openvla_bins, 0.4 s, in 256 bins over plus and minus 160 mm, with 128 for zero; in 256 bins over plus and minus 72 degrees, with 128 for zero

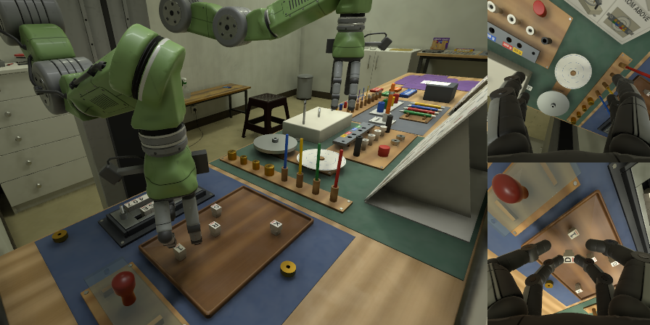R -96 110 446, 6 87 48, -23 -46 86, 46, tips 18 -31 131, 18 31 130, -18 15 149, -18 -16 149. L 246 -166 698, 3 89 46, -25 45 -86, 126, tips 18 74 147, 18 -74 147, -18 -74 147, -18 74 147. Base. Camera 1172, -3 -89 -45

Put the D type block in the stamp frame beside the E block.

62 110 167 133 97 109 93 128 128 128 128 128 128 128 128 128 128 128 128 128 128 128 128 128 128 255 128 128 128 128 128 128 128 128 128 128 128 128 128 128 128
